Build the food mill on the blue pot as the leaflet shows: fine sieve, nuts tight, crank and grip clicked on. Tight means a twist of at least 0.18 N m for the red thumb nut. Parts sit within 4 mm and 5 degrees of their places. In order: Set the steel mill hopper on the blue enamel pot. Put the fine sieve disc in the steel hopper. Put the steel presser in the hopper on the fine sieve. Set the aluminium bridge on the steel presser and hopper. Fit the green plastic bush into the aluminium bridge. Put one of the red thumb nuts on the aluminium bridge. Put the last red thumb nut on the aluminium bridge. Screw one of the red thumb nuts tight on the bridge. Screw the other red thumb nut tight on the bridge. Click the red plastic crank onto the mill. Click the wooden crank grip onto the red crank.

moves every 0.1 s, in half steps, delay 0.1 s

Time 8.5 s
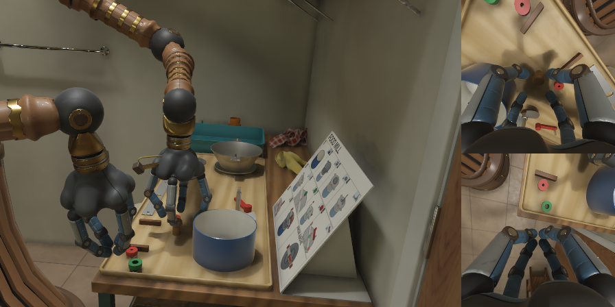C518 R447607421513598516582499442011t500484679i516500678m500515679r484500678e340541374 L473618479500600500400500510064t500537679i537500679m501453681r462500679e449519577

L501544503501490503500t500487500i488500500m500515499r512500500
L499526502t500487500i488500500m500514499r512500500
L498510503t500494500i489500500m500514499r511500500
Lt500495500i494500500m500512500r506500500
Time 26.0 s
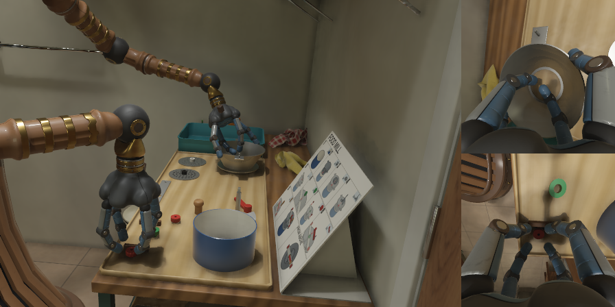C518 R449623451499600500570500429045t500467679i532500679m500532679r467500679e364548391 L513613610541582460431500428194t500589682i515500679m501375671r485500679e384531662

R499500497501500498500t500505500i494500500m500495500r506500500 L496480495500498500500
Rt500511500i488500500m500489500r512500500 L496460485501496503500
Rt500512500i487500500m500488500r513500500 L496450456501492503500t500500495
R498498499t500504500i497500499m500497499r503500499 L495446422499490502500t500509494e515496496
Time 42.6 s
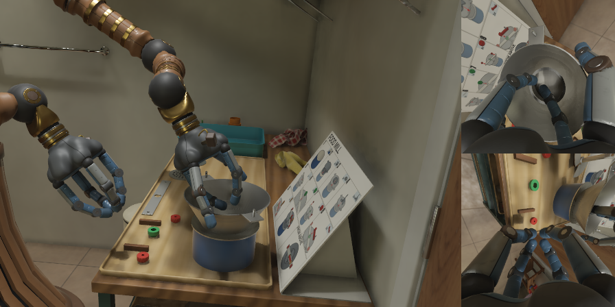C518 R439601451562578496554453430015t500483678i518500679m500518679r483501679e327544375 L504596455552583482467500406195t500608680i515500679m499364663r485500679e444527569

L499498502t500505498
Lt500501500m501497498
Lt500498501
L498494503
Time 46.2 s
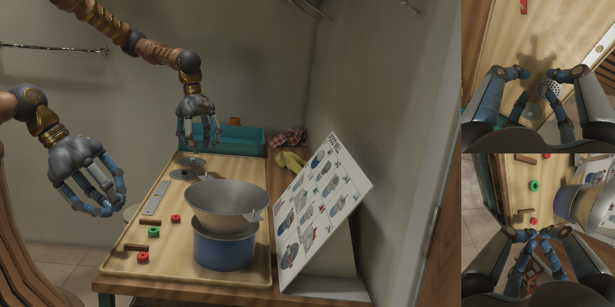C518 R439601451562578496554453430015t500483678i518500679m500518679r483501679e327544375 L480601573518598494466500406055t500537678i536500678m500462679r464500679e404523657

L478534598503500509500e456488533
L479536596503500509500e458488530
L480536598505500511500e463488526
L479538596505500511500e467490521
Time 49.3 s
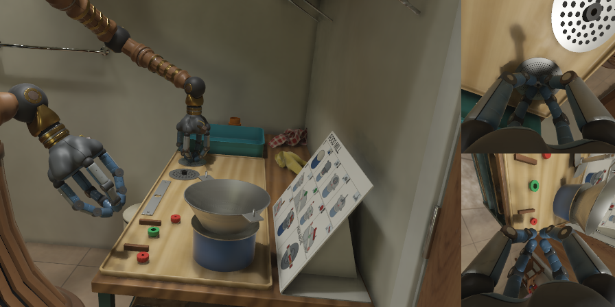C518 R439601451562578496554453430015t500483678i518500679m500518679r483501679e327544375 L470628623500600500466500406014t500518677i518500677m500484677r483500677e384520669

L497496498t500494497i491500496r510500495
L498478496t500493496i490500494m500510494r511500494
L501456491i489500494m500511494
L506436470e517480504
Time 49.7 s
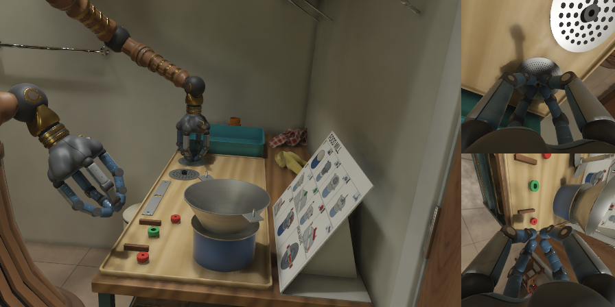C518 R439601451562578496554453430015t500483678i518500679m500518679r483501679e327544375 L470627623500600500467500406014t500518678i518500678m500484678r483500678e384520670

L509426443m500511494r512499493e532484495
L512430424t500492495i487501493m500513493r514499492e544486488
L515442413t500491495e555490479
L517450410e562496472
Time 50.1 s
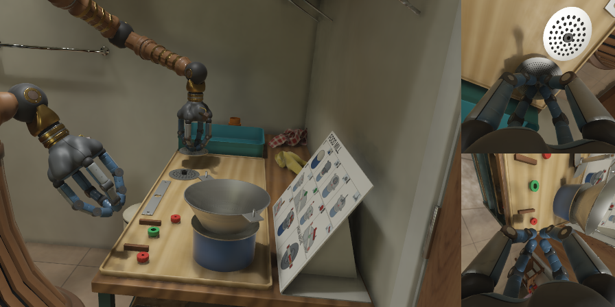C518 R439601451562578496554453430015t500483678i518500679m500518679r483501679e327544375 L472612612500600500467500406014t500518678i518500678m500484678r484500678e389515670

L518454408e565498467
L517458406e566500462
L516460405500500500500e568500456
L516462405e568500452
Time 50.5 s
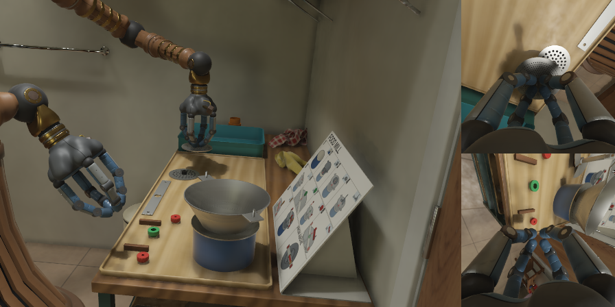C518 R439601451562578496554453430015t500483678i518500679m500518679r483501679e327545375 L477602592500600500467500406014t500518678i518500678m500484678r484500678e402515663

L517464403e569500447
L518468401e569500443
L517470403e567500439
L520470402e565498435
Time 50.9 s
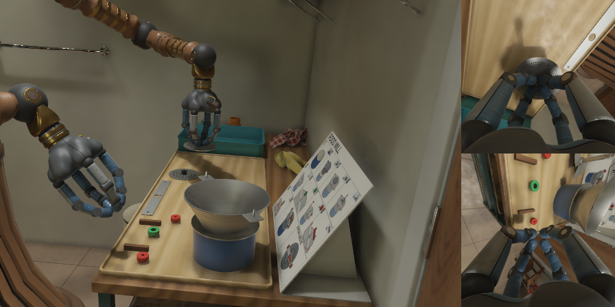C518 R439601451562578496554453430015t500483678i518500679m500518679r483501679e327544375 L481595571500600501467500406014t500518678i518500678m500484678r484500678e417514652

L518472401e564498430
L518474401e562498426
L518474401
L517476403
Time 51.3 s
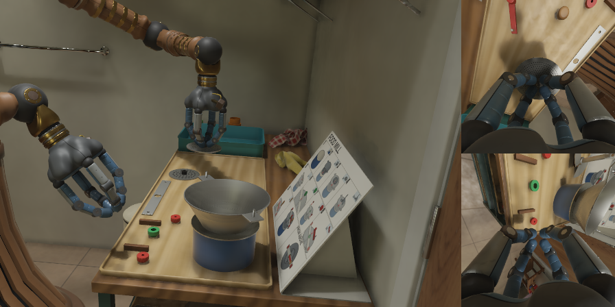C518 R439601451562578496554453430015t500483678i518500679m500518679r483501679e327544375 L485589549500600500467500406014t500518678i518500678m500484678r484500678e431514638

L518476401
L518478401
L518480401e543494411
L518480401e539494409
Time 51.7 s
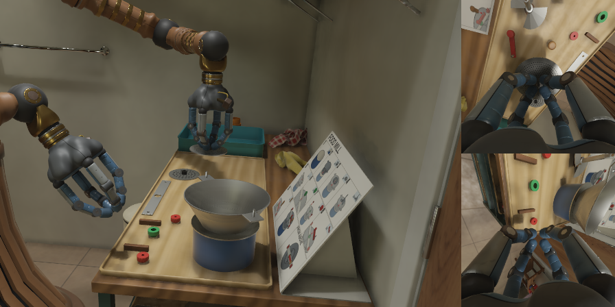C518 R439601451562578496554453430015t500483678i518500679m500518679r483501679e327544375 L490585527500600501467501406014t500518678i518500678m500484678r484500678e443511620

L518482401t500492496i487500493m498513493r513501493e536490406
L518484401
L518486401
L520486402
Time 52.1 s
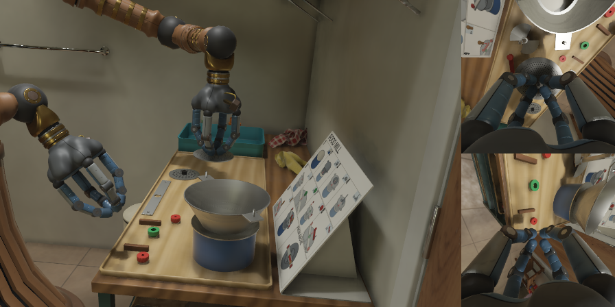C518 R439601451562578496554453430015t500483678i518500679m500518679r483501679e327545375 L494581505499600501467500406014t500518678i518500677m499485678r484501678e451508599

L520490402
L518494401
L520496402
L520502402
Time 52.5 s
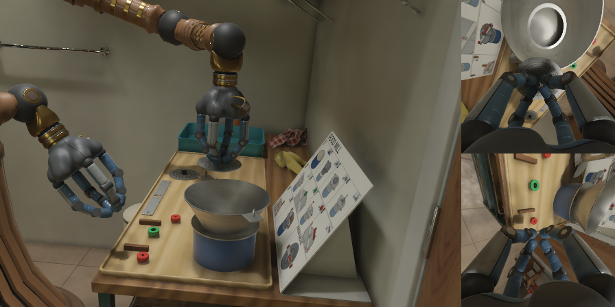C518 R439601451562578496554453430015t500483678i518500679m500518679r483501679e327545375 L499579483499600501467500406014t500518678i518500677m499485678r484501678e455504577

L517510406i487501493m500512493r514499492e488494388
L515520423e483502400
L511526445
L507524471
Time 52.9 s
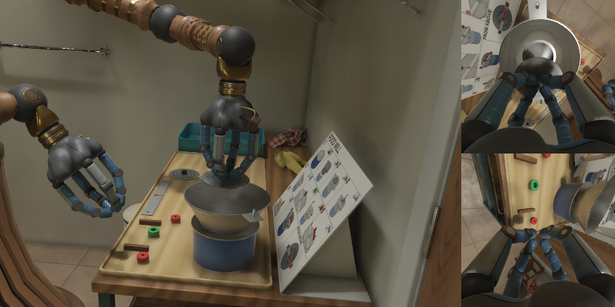C518 R439601451562578496554453430015t500483678i518500679m500518679r483501679e327544375 L503582462499600501467501406014t500518678i518500677m500485678r484501678e453502553

L503518492
L501510503
hold
hold
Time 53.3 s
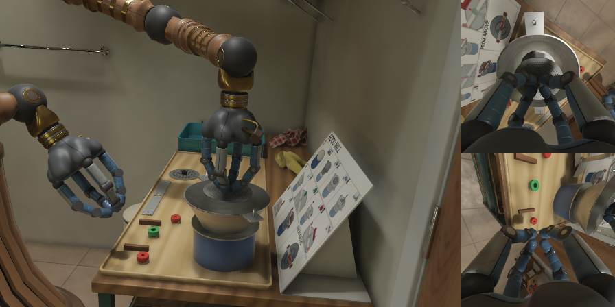C518 R439601451562578496554453430015t500483678i518500679m500518679r483501679e327545375 L504586458500600501467500406014t500518678i518500677m500485677r484501678e451503547

hold
hold
hold
L498498506
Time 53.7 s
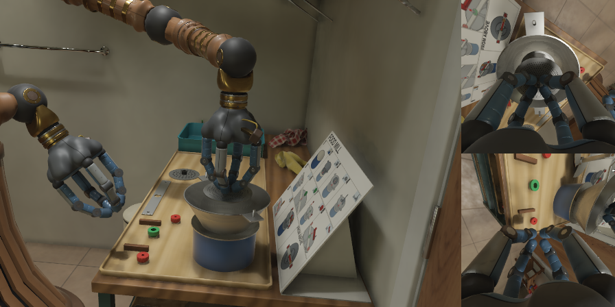C518 R439601451562578496554453430015t500483678i518500679m500518679r483501679e327544375 L504587458500600500467500406014t500518678i518500677m500485677r484501678e451503547

L499498509
hold
hold
hold
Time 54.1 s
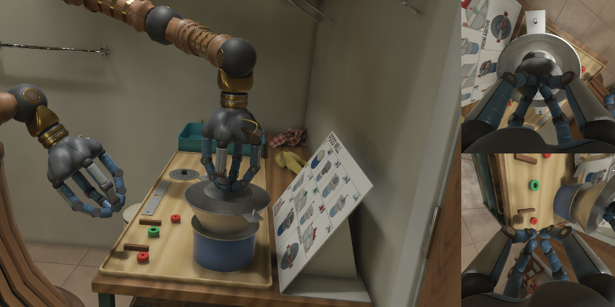C518 R439601451562578496554453430015t500483678i518500679m500518679r483501679e327544375 L504587458500600500467500406014t500518678i518500677m500485677r484501678e451503548

L495518504
L495540504
L497560505
L498568503
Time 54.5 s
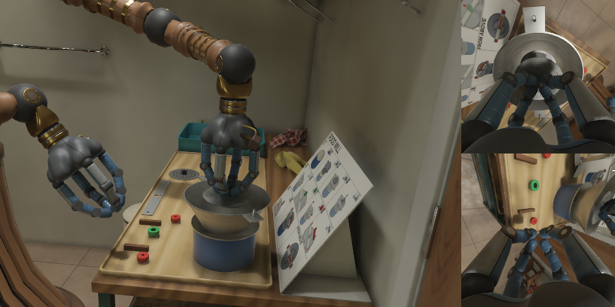C518 R439601451562578496554453430015t500483678i518500679m500518679r483501679e327544375 L504591459500600500467500406014t500518678i518500677m500485677r484501678e450505547

L496566502
L498552503
L498534503
L498520503
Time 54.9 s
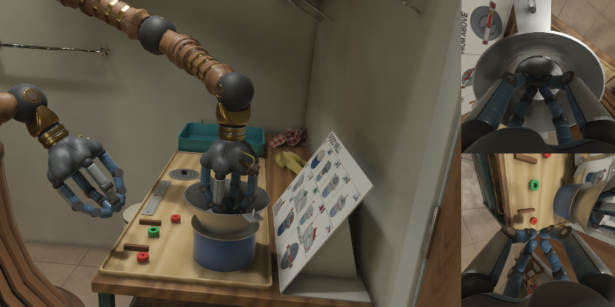C518 R439601451562578496554453430015t500483678i518500679m500518679r483501679e327544375 L504605459500600501467500406014t500518678i518500677m500485677r484501678e447510543

L499508502
L496504502
L498500503
hold
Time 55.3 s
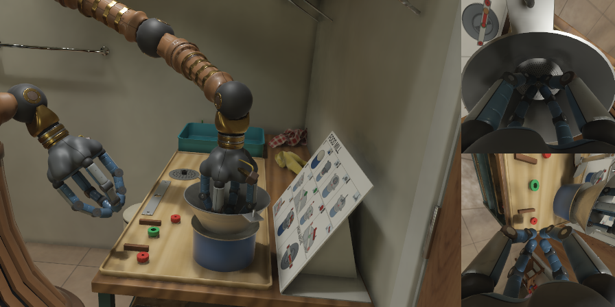C518 R439601451562578496554453430015t500483678i518500679m500518679r483501679e327544375 L504609459500600500467500406014t500518678i518500677m500485677r484501678e446512542

hold
hold
Lt500495498i493501497m499506497r507500496
L498496503t500499500i499500500m500501500r501500500
Lt500501500i501500500m500499500r499500500
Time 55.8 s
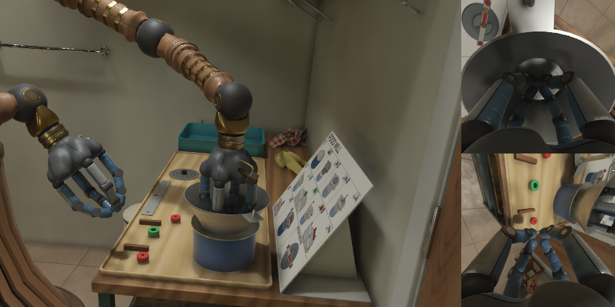C518 R439601451562578496554453430015t500483678i518500679m500518679r483501679e327544375 L504609459500600500467500406014t500518678i518500678m500484678r484501678e446512542

L498492503t500502500i501500500m500499500r499500500
L496470502t500502499i502500499m500498499r498500499
L496446502t500503499i503500499m500497499r497500499
L498420503t500508500i509500500m500489500r490500500
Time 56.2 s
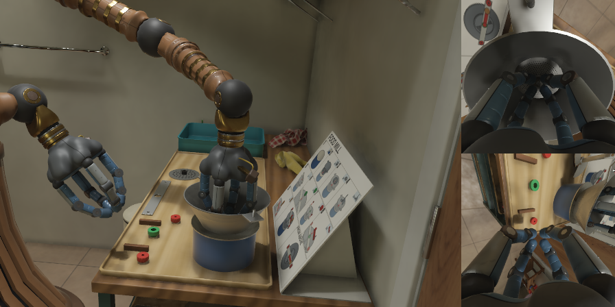C518 R439601451562578496554453430015t500483678i518500679m500518679r483501679e327544375 L504607459500600500467500406018t500520678i520500678m500483678r482501678e447511543

L497408508500498500500t500508501m500489501r490500501
L504418529499484502500i507500501e518476534
L509440554501470503500e514490548
L516464580501458503500t500501500i502500501m500498501
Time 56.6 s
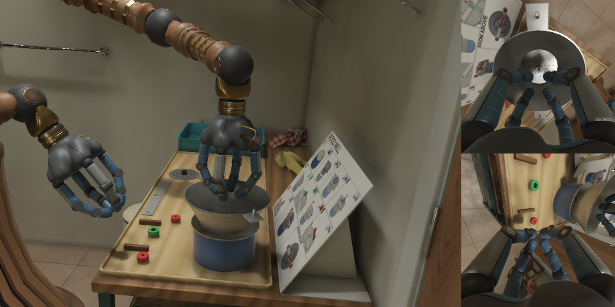C518 R439601451562578496554453430015t500483678i518500679m500518679r483501679e327544375 L504589461501600500471500404037t500529679i528500678m500472678r472501678e452505551

L520480593499450502500
L522496601499448502500r499499500
L520508600502448501500
L517524593502446501500
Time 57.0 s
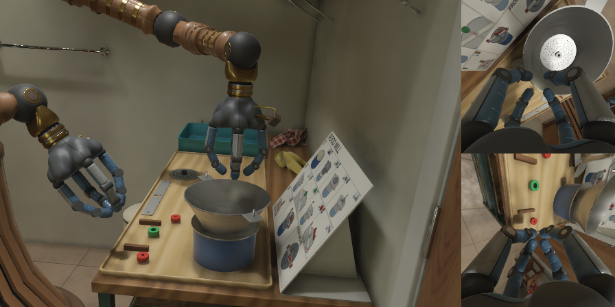C518 R439601451562578496554453430015t500483678i518500679m500518679r483501679e327544375 L509584480500600499506499400039t500530679i530500679m500471679r471500679e454506570

L514538584502448501500
L512550561502456501500e483536529
L507554536500464500500e484538506
L501542517500476500500
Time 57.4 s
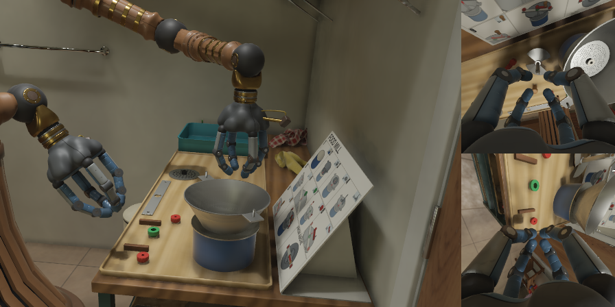C518 R439601451562578496554453430015t500483678i518500679m500518679r483501679e327544375 L512592497500600500543500410039t500530679i530500679m500470679r470500679e451512582

L498524506500486500500
hold
hold
L498498503
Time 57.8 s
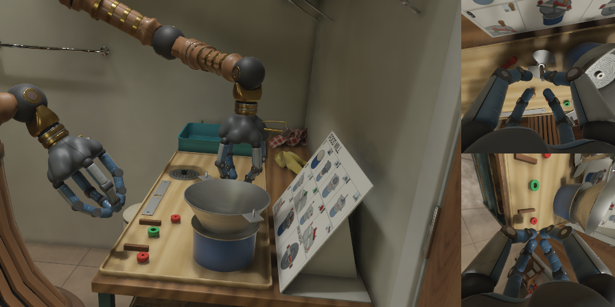C518 R439601451562578496554453430015t500483678i518500679m500518679r483501679e327544375 L513599499499600500555500416039t500530679i530500679m500470679r470500679e450516582

hold
L499504502
L500526500
L500548500501500498500
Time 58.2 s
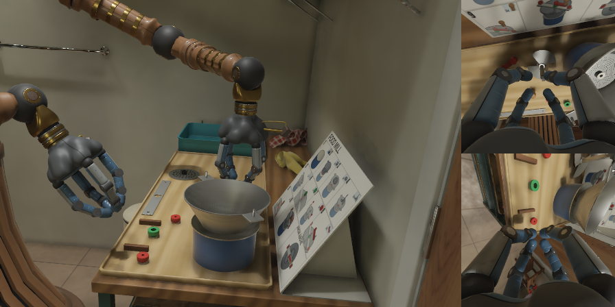C518 R439601451562578496554453430015t500483678i518500679m500518679r483501679e327544375 L513599499500600500554500416039t500530679i530500679m500470679r470500679e450516582

L499558497
L497556493
L495544489
L496530492
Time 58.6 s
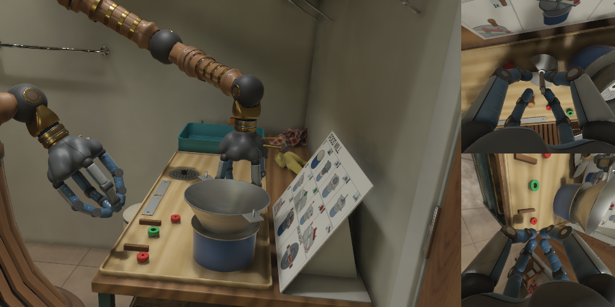C518 R439601451562578496554453430015t500483678i518500679m500518679r483501679e327544375 L513611498500600501554501416039t500530679i530500679m500470679r470500679e448520577

L496516495
L497508498
L499502502
L498500503
